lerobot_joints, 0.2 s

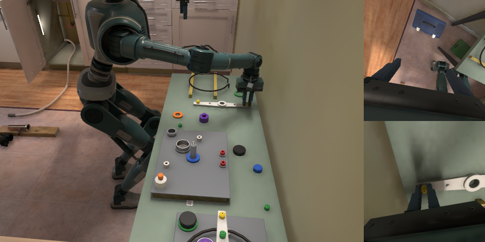R joints 86 33 -104 65 -86 73 -50, 576 -243 24, 1 0 -100, -99 14 -1, 15. L joints -17 113 25 106 113 -89 25, 385 402 250, 0 0 -100, 0 -100 0, 110. Torso joints 280. Base. Camera 109 -1303 741, 12 80 -59, 99 -15 0
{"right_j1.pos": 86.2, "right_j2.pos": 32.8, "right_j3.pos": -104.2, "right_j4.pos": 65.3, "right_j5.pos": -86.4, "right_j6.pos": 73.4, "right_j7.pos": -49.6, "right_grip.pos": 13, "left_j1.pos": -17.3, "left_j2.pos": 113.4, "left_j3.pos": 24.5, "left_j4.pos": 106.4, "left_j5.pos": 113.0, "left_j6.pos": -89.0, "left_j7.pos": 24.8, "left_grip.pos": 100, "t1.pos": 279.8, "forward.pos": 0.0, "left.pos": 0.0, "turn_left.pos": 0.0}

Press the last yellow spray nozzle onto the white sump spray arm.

{"right_j1.pos": 86.3, "right_j2.pos": 33.1, "right_j3.pos": -104.2, "right_j4.pos": 65.8, "right_j5.pos": -86.2, "right_j6.pos": 73.7, "right_j7.pos": -50.0, "right_grip.pos": 22, "left_j1.pos": -17.2, "left_j2.pos": 113.6, "left_j3.pos": 24.7, "left_j4.pos": 106.3, "left_j5.pos": 113.1, "left_j6.pos": -89.2, "left_j7.pos": 24.7, "left_grip.pos": 100, "t1.pos": 278.7, "forward.pos": 0.1, "left.pos": 0.2, "turn_left.pos": 0.0}
